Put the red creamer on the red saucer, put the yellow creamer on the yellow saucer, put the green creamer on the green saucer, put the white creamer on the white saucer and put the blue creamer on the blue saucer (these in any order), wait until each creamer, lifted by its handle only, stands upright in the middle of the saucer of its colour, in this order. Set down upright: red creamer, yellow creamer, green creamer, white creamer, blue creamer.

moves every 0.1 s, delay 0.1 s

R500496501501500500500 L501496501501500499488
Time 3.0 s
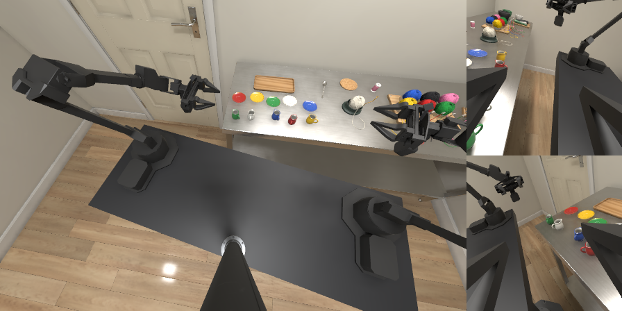C564 R607595325414526544546501589066 L486607358596512475475497403066

R498498499503498496500 L504499499503504501500
R494502497507494490500 L510503495505511505478
R490508493512488482500 L518511490510520511500
R487514489516481475500 L524519485515528516500
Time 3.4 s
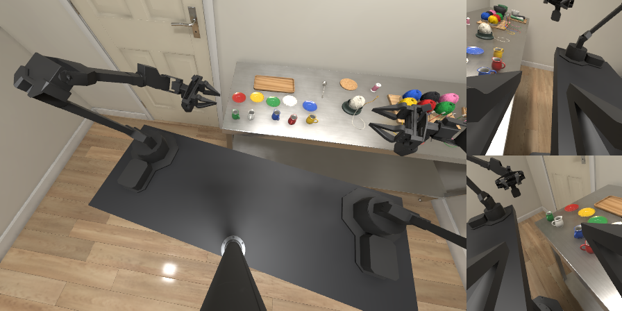C564 R605597324414531540541494591066 L488608357592518467466499406042

R486519486519476470500 L526527484520533519500
R488522484522472467500 L526533488524536521500
R491523483523470466500 L525537494527536521500
R495522484525468466500 L526540501530536521500
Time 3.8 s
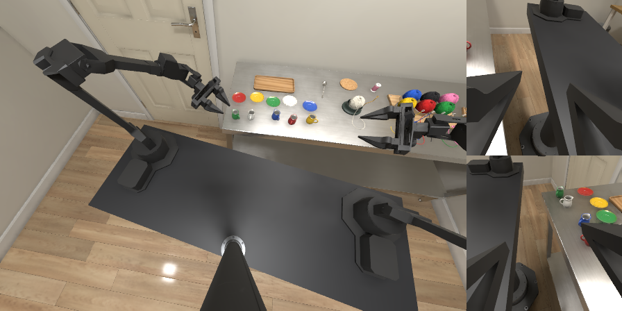C564 R601606319419553524506466594066 L496619352567547443433506426042

R499520486525466467500 L528541508533534519500
R503517489526465468500 L531540513535533518500
R506513492526464469500 L535538519537532516500
R507510495526464470500 L541535523539531514500
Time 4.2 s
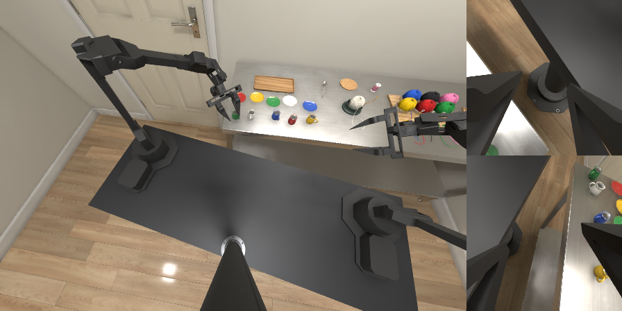C564 R601613314432573513462451579066 L503631354536575445411508454042

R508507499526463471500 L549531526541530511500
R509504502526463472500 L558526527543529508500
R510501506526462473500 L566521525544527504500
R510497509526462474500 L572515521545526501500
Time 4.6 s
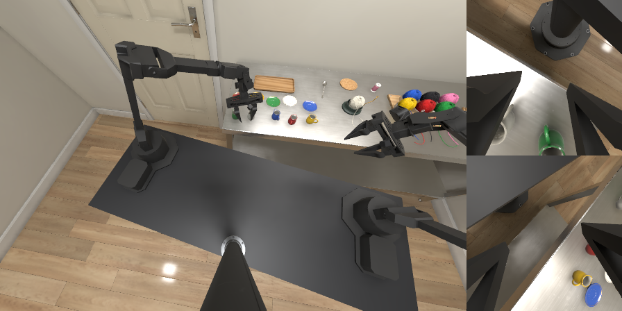C564 R604618313456589510417455534066 L520644362507598481400506494042

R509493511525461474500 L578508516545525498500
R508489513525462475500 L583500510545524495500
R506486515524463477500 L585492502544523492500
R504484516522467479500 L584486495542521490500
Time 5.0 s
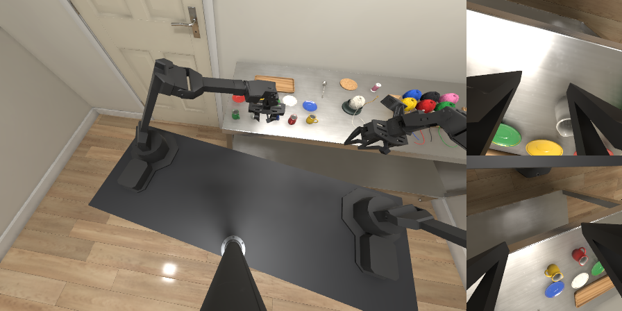C564 R607618315474595517404475491066 L540648366507598521402503520042

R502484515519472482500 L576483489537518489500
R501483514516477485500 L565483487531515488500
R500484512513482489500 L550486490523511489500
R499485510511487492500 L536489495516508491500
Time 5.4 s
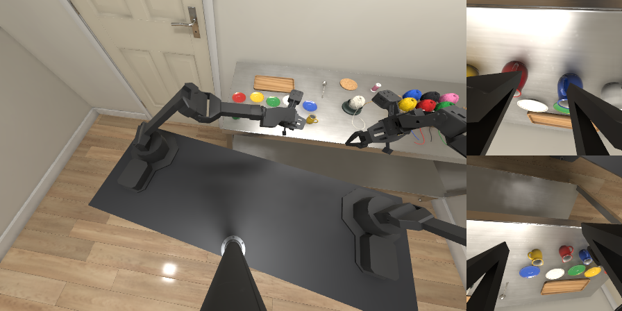C564 R608615319487595528410501456066 L564647362525580555409500541042

R499488508508492496500 L523491500510505494500
R498489506 L514491502
hold
hold
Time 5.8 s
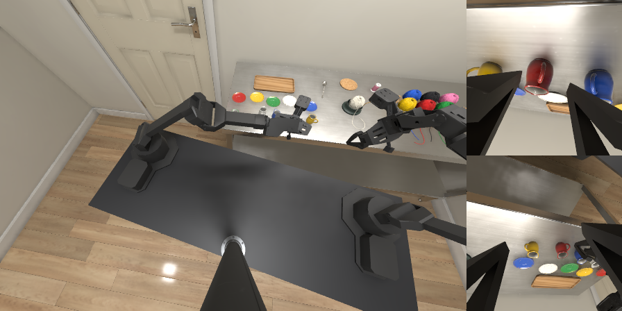C564 R608614320489594531413507451066 L569647362529575560411499545042

L506489502
L508494507501501497500
L510501514502502497493
L512509522
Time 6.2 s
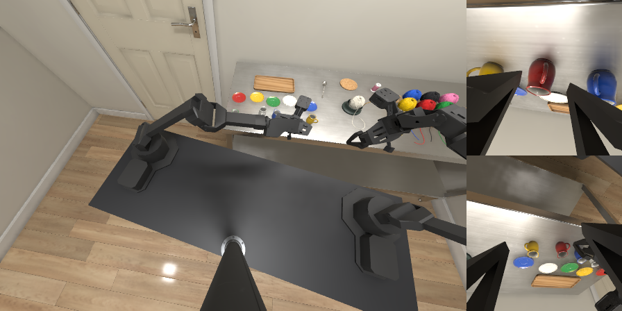C564 R608614320489594531413507451066 L570648362530574560411499545042

L513512527502501497489
L512510524
L511504518500500497500
L509498509
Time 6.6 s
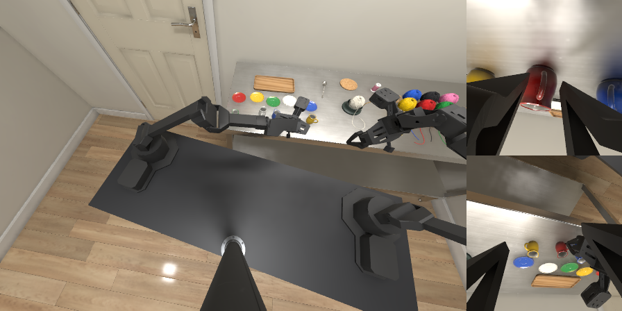C564 R608614320489594531413507451066 L572656369530574561411498546028

hold
L505490501
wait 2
L504488501501501498472
hold
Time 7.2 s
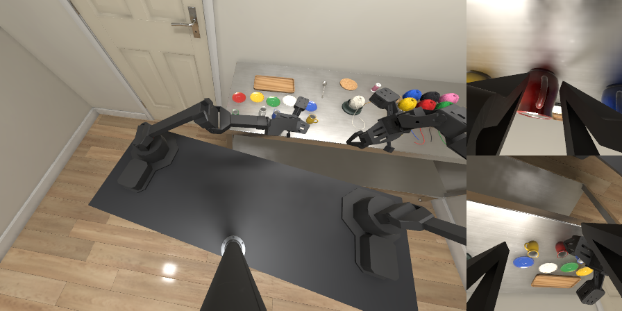C564 R608614320489594531413507451066 L573657370530574560411499546028

hold
hold
L504486501500500497500
L505470502500500496500
L505452503501500494500
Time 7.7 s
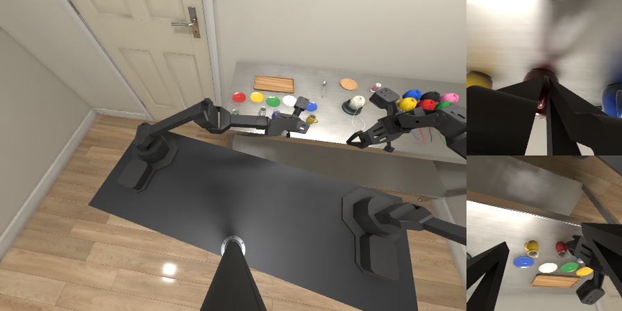C564 R608614320489594531413507451066 L573657370530574560412498547004

L501437505501501495500
L495424507501503495500
L484418514501506494500
L471425522501509495500
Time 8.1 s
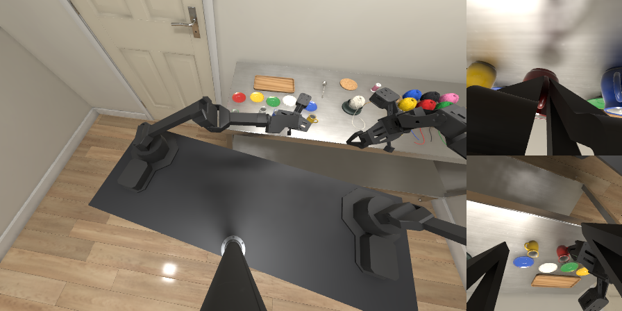C564 R608614320489594532413507451066 L572648370531574559413497549004

L460441533501511494500
L451456541502512495500
L445471543502512495500
L443480542502513496500
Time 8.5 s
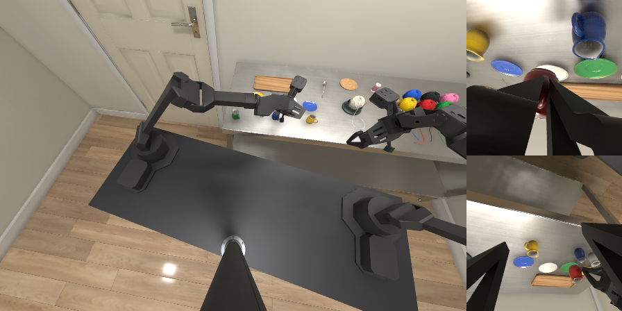C564 R608614320489594532413507451066 L559636379539574555420498559004

L442484538501513496500
L442486535501513496500
L442488534500513496500
L442489535500513496500
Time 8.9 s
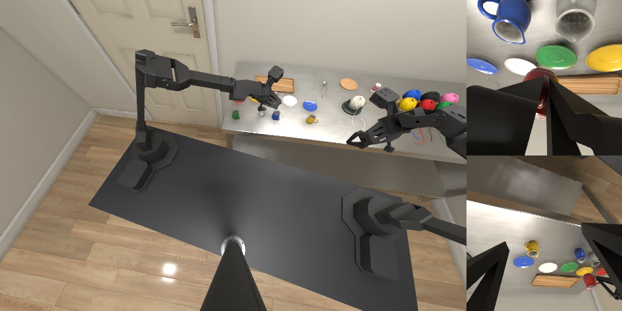C564 R608614320489594532413507451066 L542638390545574550428497569004

L443490535500512496500
L445489535500511495500
L449490532500510494500
L453490530500509494500
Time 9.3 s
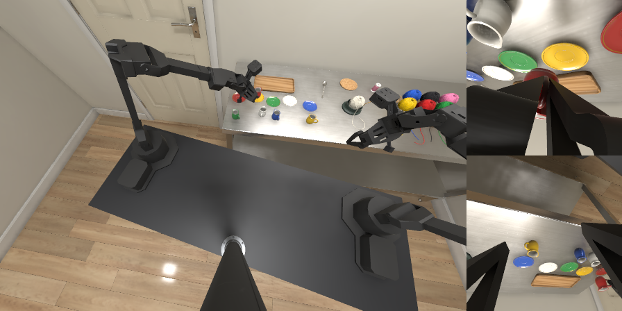C564 R608614320489594532413507451066 L523640401551576541441496581004

L457496527498506493500
L462505523496503494500
L471511518
L483513512496497495500
